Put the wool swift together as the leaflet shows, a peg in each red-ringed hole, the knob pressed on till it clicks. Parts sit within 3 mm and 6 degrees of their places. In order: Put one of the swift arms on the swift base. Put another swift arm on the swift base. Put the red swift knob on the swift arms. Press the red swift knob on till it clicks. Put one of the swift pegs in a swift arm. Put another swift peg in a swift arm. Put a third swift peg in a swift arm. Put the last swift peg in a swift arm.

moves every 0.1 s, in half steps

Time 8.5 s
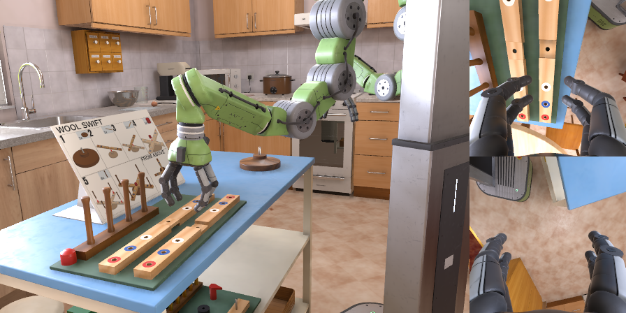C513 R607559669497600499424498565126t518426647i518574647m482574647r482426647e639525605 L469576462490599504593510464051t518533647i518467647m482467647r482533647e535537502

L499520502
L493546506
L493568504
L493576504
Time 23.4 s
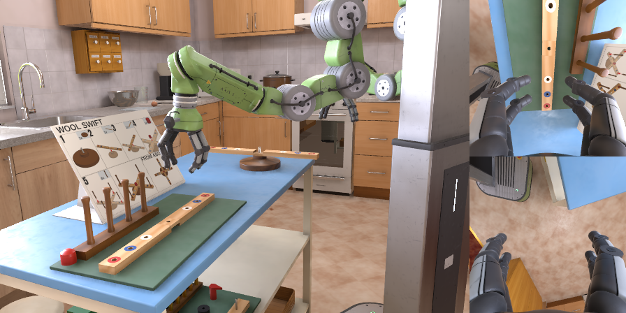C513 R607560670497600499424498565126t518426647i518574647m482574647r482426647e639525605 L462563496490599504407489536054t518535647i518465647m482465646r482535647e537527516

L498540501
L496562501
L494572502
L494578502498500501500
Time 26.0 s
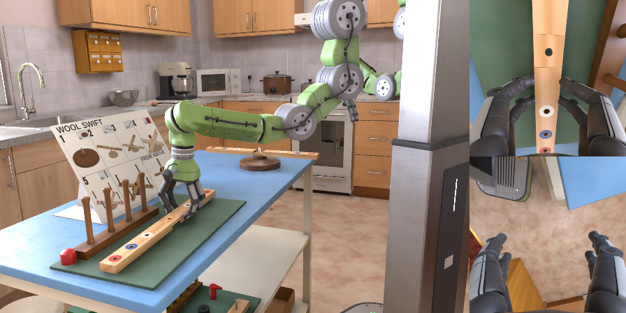C513 R607559669497600500424498565126t518426647i518574647m482574647r482426647e639525605 L459595497491599504407490536033t518524646i518475646m482474646r482523646e538541517

L514420507m500549471
L524424537
L536444571500502500500
L543460592
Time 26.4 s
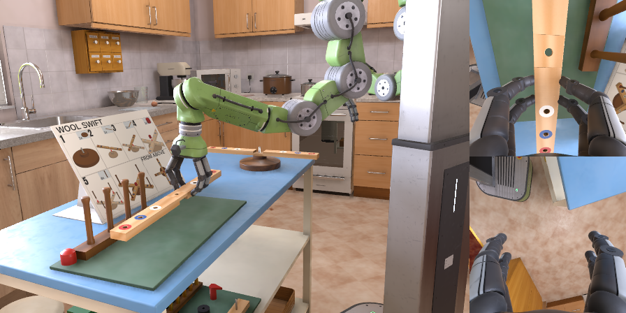C513 R607559669497600500424498565126t518426647i518574647m482574647r482426647e639525605 L464581507490599504408489537033t518524646i518475646m482474646r482523646e543538520

L545470598
L545476600
L545478600499502498500
L546480602
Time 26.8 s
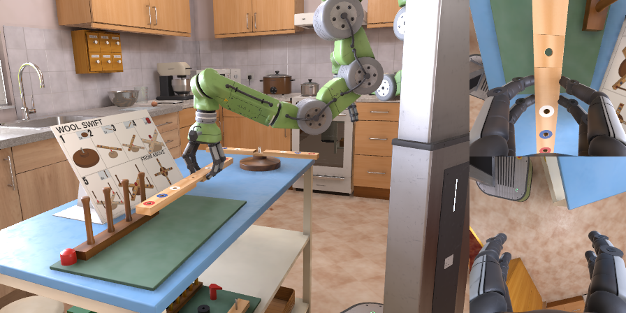C513 R607560670497600499424498565126t518426647i518574647m482574647r482426647e639525605 L473576528490599503408490537033t518524646i518475646m482474646r482523646e552538526

L544482602
L546484604
L546486604500502500500
L546490602
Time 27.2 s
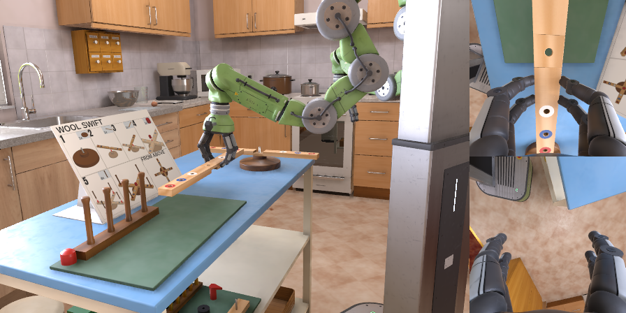C513 R608560670497600499424498565126t518426647i518574647m482574647r482426647e639525605 L483574550490599503408490538033t518524646i518475646m482474646r482523646e558539529

L546492602
L546496602
L546498602500502500500
L546498602
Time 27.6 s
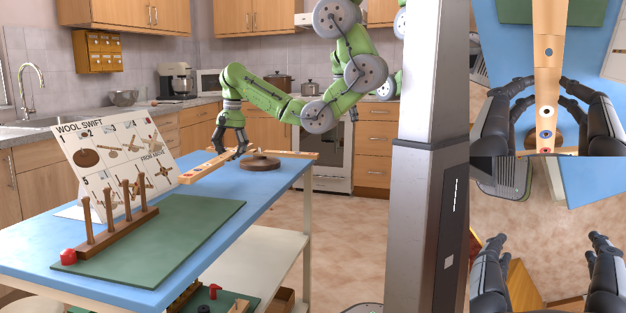C513 R608560670497600499424498565126t518426647i518574647m482574647r482426647e639525605 L492573571490599502408490539033t518524646i518475646m482474646r482523646e559539532

L546496602
L546498602
L546496604502502499500
L546496604
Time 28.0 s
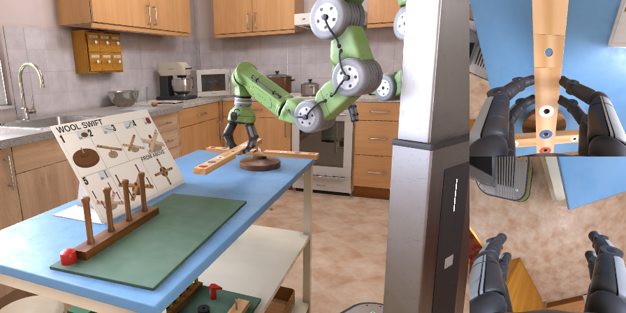C513 R608560670497600499424498565126t518426647i518574647m482574647r482426647e639525605 L501573593490599502409490539033t518524646i518475646m482474646r482523646e557539538

L546496602
L546498602
L546496602500502500500
L546496602
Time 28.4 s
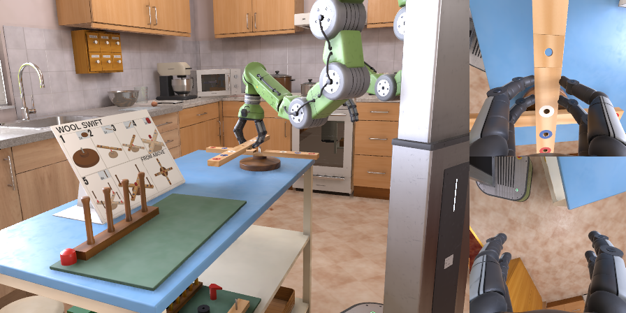C513 R608560670497600500424498565126t518426647i518574647m482574647r482426647e639525605 L510573615490600502409490540033t518524646i518475646m482474646r482523646e554538550

L546496602
L546496602
L546496604502502501500
L546496604
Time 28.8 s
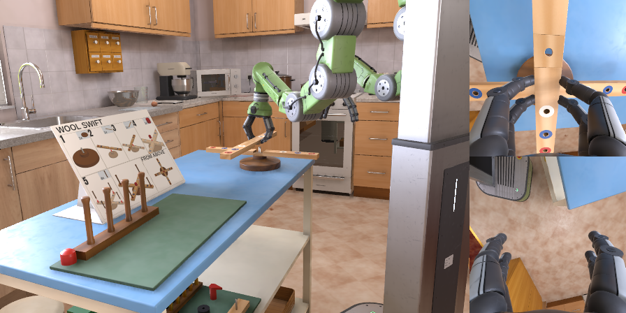C513 R608560670497600500424498565126t518426647i518574647m482574647r482426647e639525604 L520573636490600502409490541033t518524646i518475646m482474646r482523646e553535565

L545496600
L541502591t500465482i500550469
L535510578
L523520546
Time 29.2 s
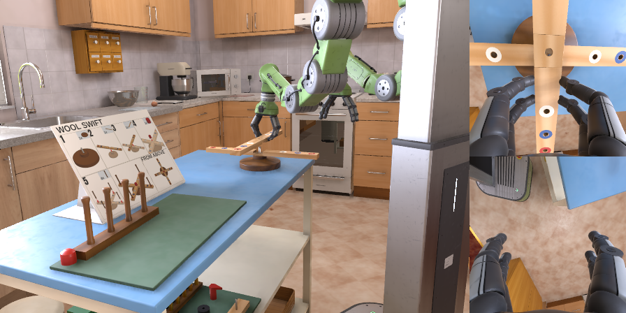C513 R608560670497600499424498565126t518426647i518574647m482574647r482426647e639525604 L527575654490599502409490541033t518524646i518475646m482474646r482523646e553530579

L510524516
L502516499
hold
L499496496500502500500
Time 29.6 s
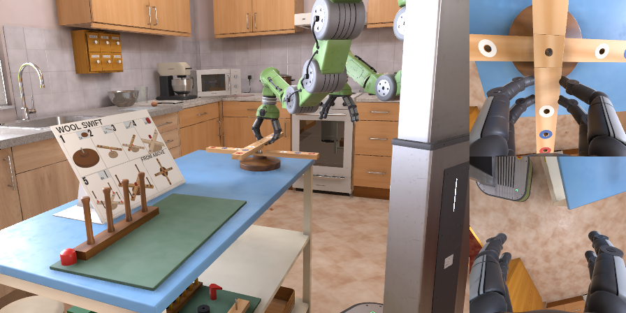C513 R608560670497600499424498565126t518426647i518574647m482574647r482426647e639525604 L528578655490599503409490541033t518524646i518475646m482474646r482523646e554531580

hold
hold
hold
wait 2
L499496496
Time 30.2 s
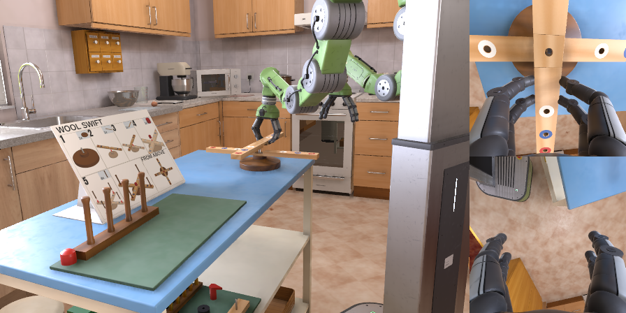C513 R608560670497600499424498565126t518426647i518574647m482574647r482426647e639525604 L528578655490599503410490541033t518524646i518475646m482474646r482523646e554531580

hold
hold
hold
L499498498498498501500
L497500497
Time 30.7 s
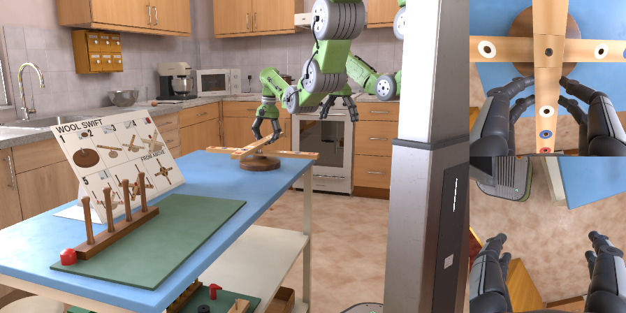C513 R608560670497600499424498565126t518426647i518574647m482574647r482426647e639525604 L528578655490600502409490541033t518524646i518475646m482474646r482523646e554531580

L495502497498498499500
L495504497498498499500
L496506499
L499508498
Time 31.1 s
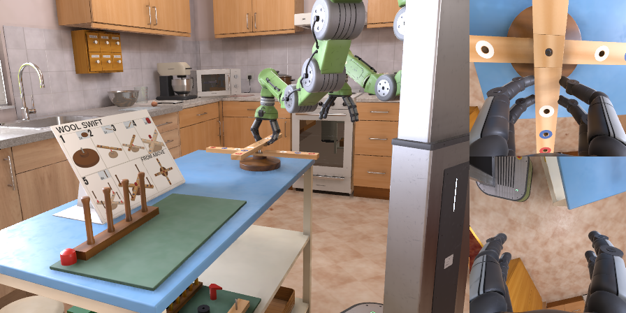C513 R608560670497600499424498565126t518426647i518574647m482574647r482426647e639525604 L527580655491600501409492540033t518524646i518475646m482474646r482523646e553530581

L499508498
L501508498
L499508496
L501508496
